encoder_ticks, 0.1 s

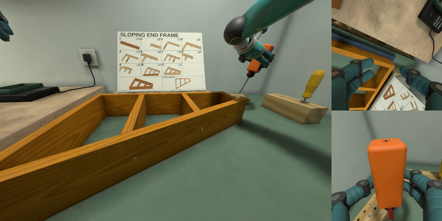R joints 111 45 -115 61 -130 78 33, 730 -404 224, 49 -78 -37, -87 -46 -18, 35, tips 0 -24 144, 12 28 147, -12 28 147. L joints 129 97 -101 113 -81 76 70, 481 353 290, 35 1 -94, 82 49 31, 44, tips 0 31 145, 12 -30 147, -12 -30 147. Torso joints 456. Base. Head 0 25. Camera 199 0 233, 91 0 -42, 0 -100 0
3306,2563,745,2739,566,2933,2419,35,0,-24,144,12,28,147,-12,28,147,3520,3157,903,3335,1126,2908,2848,44,0,31,145,12,-30,147,-12,-30,147,456,0,0,2048,2048,2331

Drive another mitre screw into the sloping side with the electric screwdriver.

3296,2566,698,2738,469,2844,2384,20,0,8,129,12,-3,135,-12,-2,135,3520,3157,903,3336,1126,2908,2848,43,0,31,145,12,-30,146,-12,-30,147,456,0,0,2048,2048,2331
